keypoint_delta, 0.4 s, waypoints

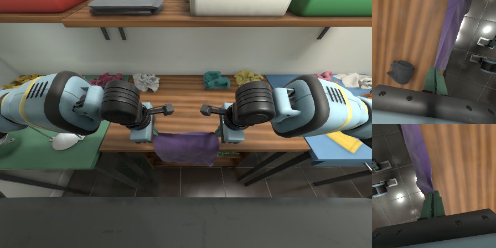R 121 389 238, -10 96 25, 3 -24 97, 2. L -116 387 238, 9 96 25, 3 25 -97, 2. Base. Head 0 54. Camera 1269, 0 81 58, 100 0 0

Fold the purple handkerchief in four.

R499517536501496517501497508 L499518536500496515500497506 E500500
